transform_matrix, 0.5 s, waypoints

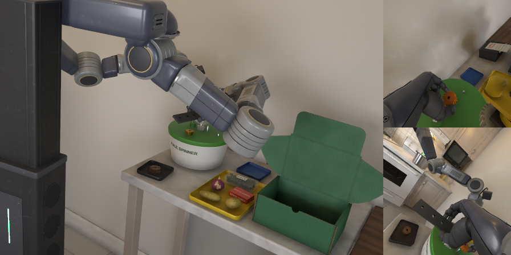R 392 -250 1052, 14 41 -90, 29 85 43, 27, tips 16 26 124, 23 68 125, 6 67 126, -10 43 56, -22 41 51. L 537 -254 997, -18 -24 -95, -80 60 0, 18, tips 15 -23 124, 15 -68 125, 6 -45 65, -10 -42 58, -21 -41 52. Base. Camera -845 -640 1518, 88 29 -37, 35 -93 12
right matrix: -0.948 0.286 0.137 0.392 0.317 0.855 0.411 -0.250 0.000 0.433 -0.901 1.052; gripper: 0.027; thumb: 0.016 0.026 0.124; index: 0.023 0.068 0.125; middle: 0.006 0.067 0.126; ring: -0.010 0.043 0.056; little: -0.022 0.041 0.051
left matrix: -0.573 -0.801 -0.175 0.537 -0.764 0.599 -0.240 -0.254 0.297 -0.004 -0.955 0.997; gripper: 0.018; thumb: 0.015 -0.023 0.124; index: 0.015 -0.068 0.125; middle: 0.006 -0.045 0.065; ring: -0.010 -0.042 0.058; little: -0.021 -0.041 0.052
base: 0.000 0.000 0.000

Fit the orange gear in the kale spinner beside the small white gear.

right matrix: -0.947 0.291 0.137 0.392 0.321 0.853 0.411 -0.249 0.003 0.433 -0.902 1.053; gripper: 0.012; thumb: 0.015 0.042 0.120; index: 0.023 0.063 0.124; middle: 0.006 0.058 0.122; little: -0.021 0.041 0.052
left matrix: -0.574 -0.800 -0.173 0.535 -0.763 0.600 -0.241 -0.256 0.296 -0.006 -0.955 0.989; gripper: 0.003; thumb: 0.015 -0.029 0.123; index: 0.015 -0.062 0.124; ring: -0.010 -0.041 0.059; little: -0.021 -0.041 0.053
